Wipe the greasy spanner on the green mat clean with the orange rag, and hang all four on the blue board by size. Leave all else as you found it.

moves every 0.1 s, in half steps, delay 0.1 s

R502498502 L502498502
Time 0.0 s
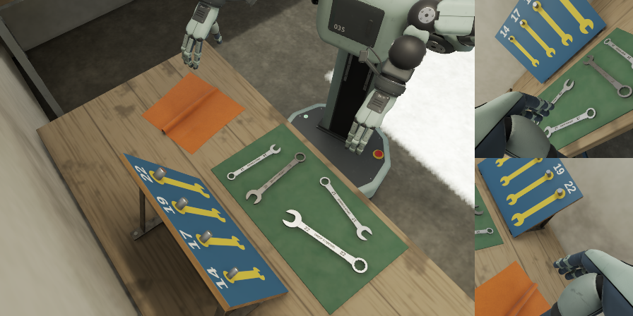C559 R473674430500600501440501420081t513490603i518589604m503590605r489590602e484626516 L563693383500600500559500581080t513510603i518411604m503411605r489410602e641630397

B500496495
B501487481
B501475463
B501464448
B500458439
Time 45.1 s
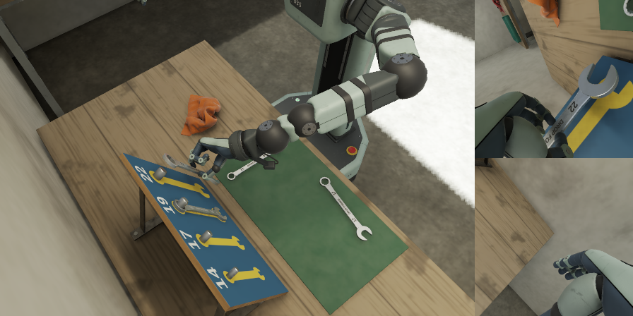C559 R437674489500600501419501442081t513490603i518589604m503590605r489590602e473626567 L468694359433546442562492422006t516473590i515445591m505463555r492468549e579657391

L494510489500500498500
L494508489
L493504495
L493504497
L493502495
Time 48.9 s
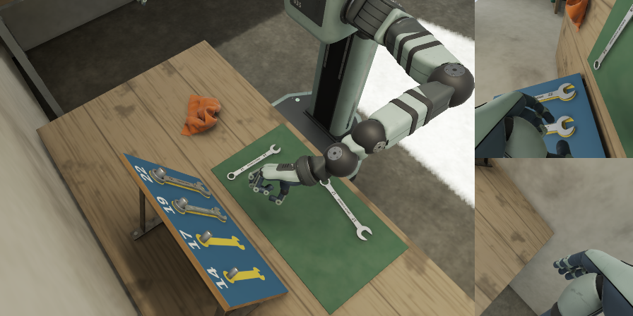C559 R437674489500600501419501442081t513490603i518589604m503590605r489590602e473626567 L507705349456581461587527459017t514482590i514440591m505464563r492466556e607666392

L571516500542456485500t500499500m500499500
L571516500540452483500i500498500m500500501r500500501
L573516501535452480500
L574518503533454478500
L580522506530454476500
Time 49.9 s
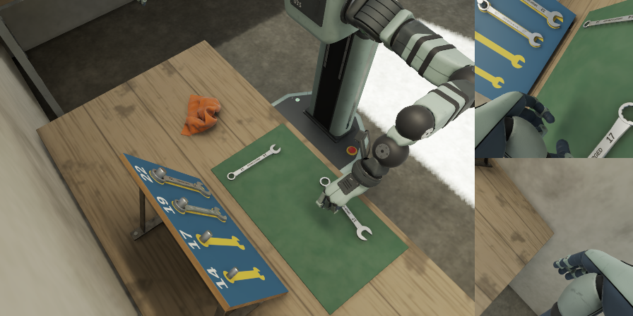C559 R437674489500600501419501442081t513490603i518589604m503590605r489590602e473626567 L550720351503600502589496545016t514481590i514440591m505463563r492466556e622675398

L528528507
L509510507
hold
hold
L498506500
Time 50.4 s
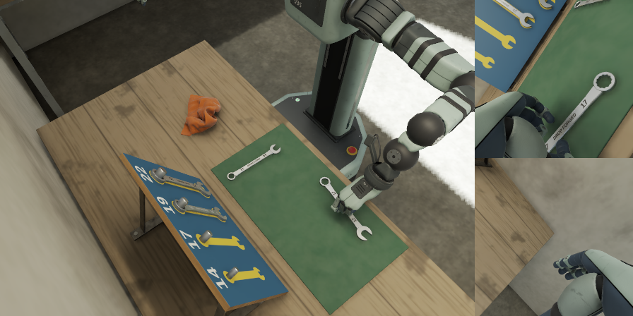C559 R437674489500600501419501442081t513490603i518589604m503590605r489590602e473626567 L557726352506600503588493548016t514481590i514440591m505463563r492466556e626681400

L496514499
L496518501
L498516502
L501512504
L500508502
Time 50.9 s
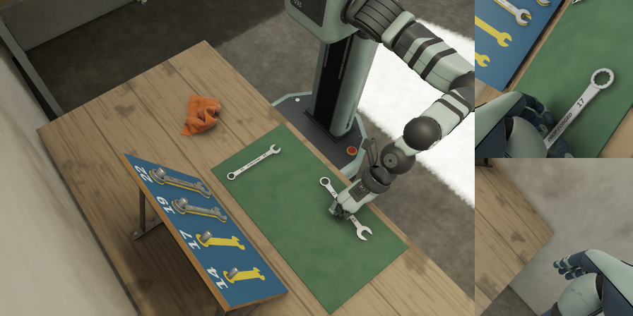C559 R437674489500600501419501442081t513490603i518589604m503590605r489590602e473626567 L556730352506600503588493548016t514481590i514440591m505463563r492466556e626682400

hold
hold
hold
Lt501497500i500502501
Lt501495500i500504501
hold
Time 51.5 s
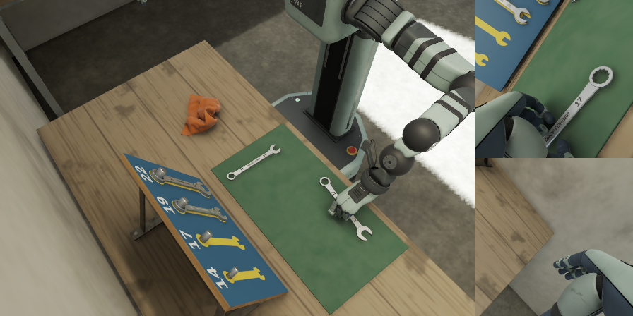C559 R437674489500600501419501442081t513490603i518589604m503590605r489590602e473626567 L556731352506600503588494548014t514479590i514442591m505463563r492466556e626682400

L503502504i500504500
Lt500498500i501504500
Li501504500
Lt500498500i501504500
Lt500498500i500499500
Lt500497500
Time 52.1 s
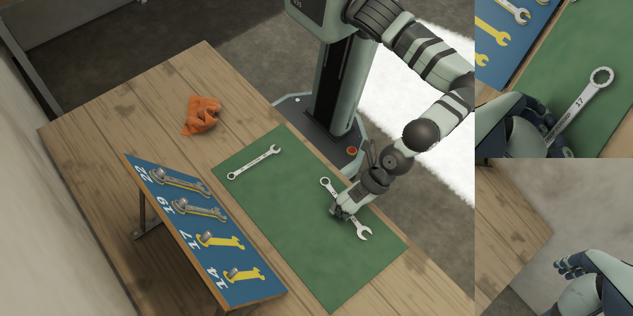C559 R437674489500600501419501442081t513490603i518589604m503590605r489590602e473626567 L556731351506600503588494548007t515474590i515446591m505463563r492466556e626682400

hold
Lt500498500
Lt500503500
Lt500499499i500503500m500500499r500500499
Lt501495497i501506498m500500497r500500497
Lt501491496i501509497
Lt501493497m500500497
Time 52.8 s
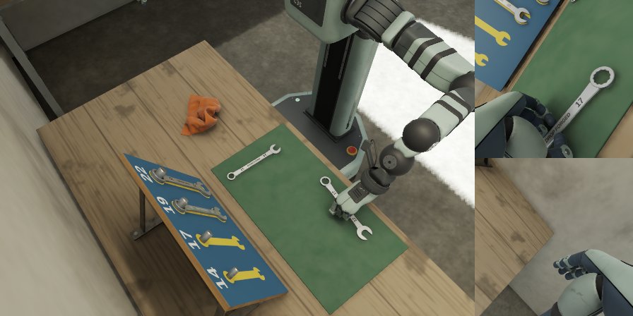C559 R437674489500600501419501442081t513490603i518589604m503590605r489590602e473626567 L556731352506600503588494548004t515472590i515447590m505463561r492466555e626682400

Lt500492497m500500497r500500498
Lr500500498
Lm500500497r500500498
Lt501492496i502509496r500500498
hold
Lm500500498r500502499
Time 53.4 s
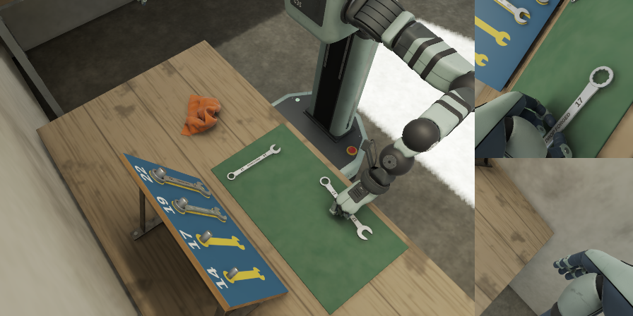C559 R437674489500600501419501442081t513490603i518589604m503590605r489590602e473626567 L556731352506600503588494548004t515472590i515447591m505463556r492466550e626682400

hold
Lm500500499
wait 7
L492482499
L481462493500498502500
L458444479495490507500
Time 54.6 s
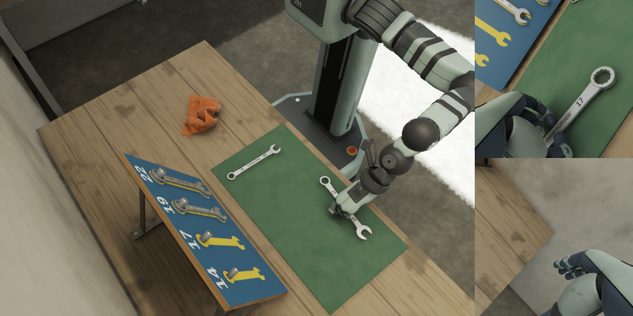C559 R437674489500600501419501442081t513490603i518589604m503590605r489590602e473626567 L555729351506600503588493548004t515472590i516447591m505463554r492468550e626681400

L440438472490480512500
L436444471487468519500
L443456473486460525500
L451464476487454529500
L456468479487452533500
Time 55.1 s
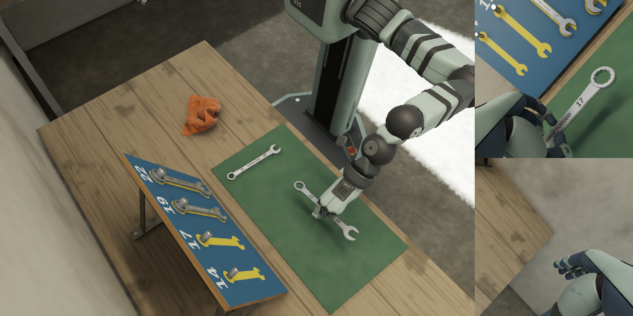C559 R437674489500600501419501442081t513490603i518589604m503590605r489590602e473626567 L540716343491599494572511569004t515472590i516447591m505463554r492468550e620673397

L458472483488454535500
L459472485490454536500
L461474485494454538500
L461476485497454539500e472484489
L461478486499456541500e465482488
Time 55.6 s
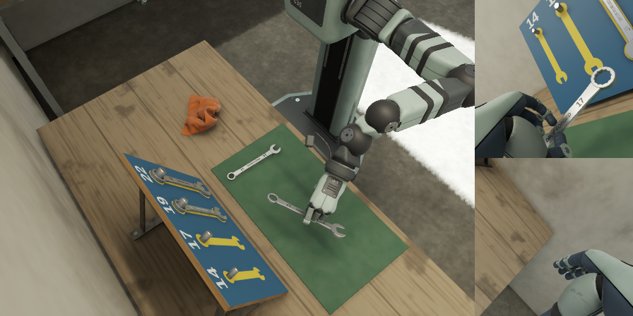C559 R437674489500600501419501442081t513490603i518589604m503590605r489590602e473626567 L528709337465591478529533590004t515472590i516447591m505463554r492468550e617671396

L461476486501458542500e454476484
L459474487504460544500e449474485
L459474487506460546500
L457476487508462545500
L455474486510466545500
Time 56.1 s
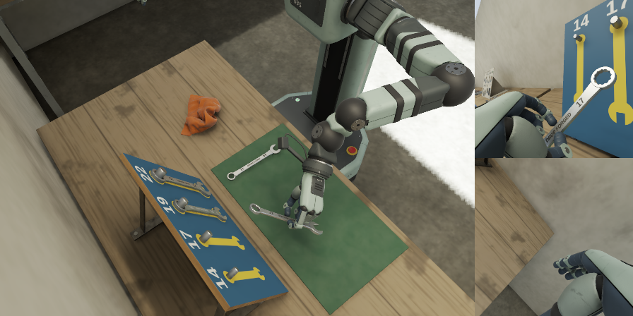C559 R437674489500600501419501442081t513490603i518589604m503590605r489590602e473626567 L517703333443574464480530593004t515472590i516447591m505463554r492468550e606665392

L451472486510468547500
L449470487512470547500
L441464486514474544500
L434460485513480540500
L436470485507488527500
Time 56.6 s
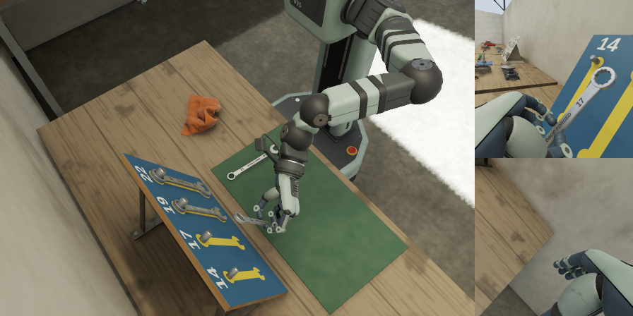C559 R437674489500600501419501442081t513490603i518589604m503590605r489590602e473626567 L501694327428552454449504586004t515472590i516447591m505463554r492468550e587660390

L446484483502494514500
L468492489
hold
L503496504500500500500
L505496503
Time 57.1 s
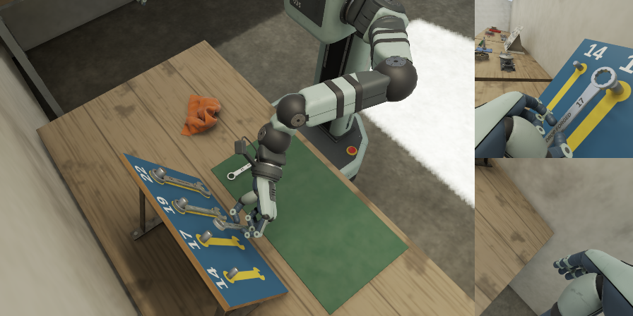C559 R437674489500600501419501442081t513490603i518589604m503590605r489590602e473626567 L492691324425547453445497584004t515472590i516447591m505463554r492468550e575659391

hold
L493500497
L487502494498500502500
L487502494499498504500
L491500495
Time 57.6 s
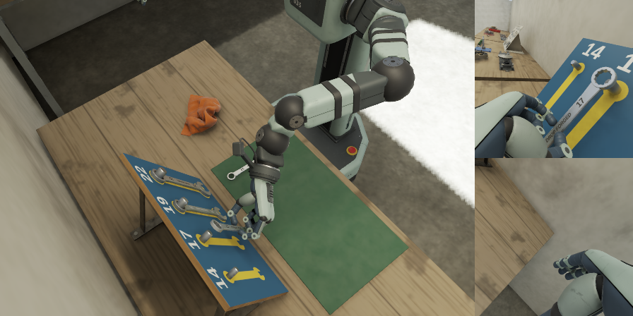C559 R437674489500600501419501442081t513490603i518589604m503590605r489590602e473626567 L490691323425546452445497584004t515472590i516447591m505463554r492468550e573659392

L493500497
L494500499
L493502497
L491504495
L489508494
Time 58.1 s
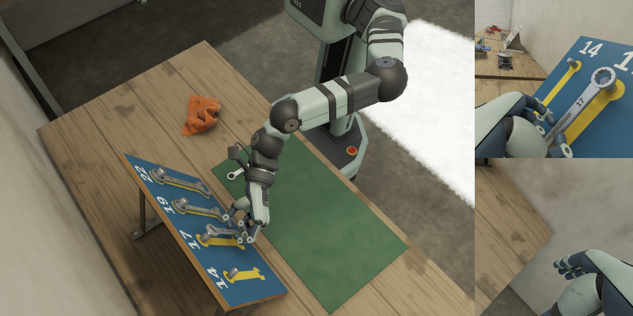C559 R437674489500600501419501442081t513490603i518589604m503590605r489590602e473626567 L487692321425545452444496583004t515472590i516447591m505463554r492468550e570660392

L488508492
L488506492
L489504496
L494502499
hold
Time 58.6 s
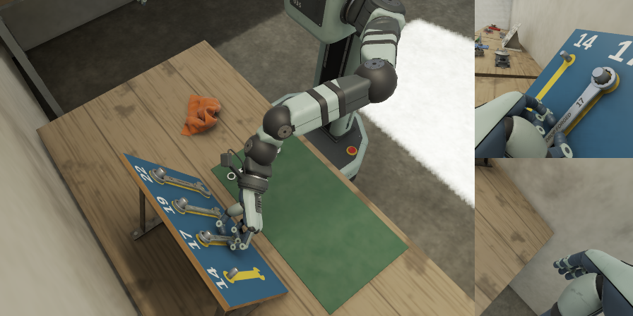C559 R437674489500600501419501442081t513490603i518589604m503590605r489590602e473626567 L484695319425545452445496583004t515472590i516447591m505463554r492468550e566661393

hold
hold
Lt500496498i500504498
Lt499500500i500501500
Lt500501500i500499500
hold
